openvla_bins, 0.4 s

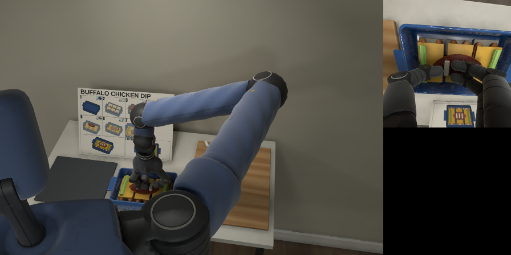R -162 230 1579, 1 72 70, -99 -8 11, 15, tips 0 -19 159, 15 18 160, -15 18 160. Camera 1332, -2 -72 -70

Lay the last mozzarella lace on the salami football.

149 103 139 128 122 121 38 128 127 128 128 130 128 128 131 128
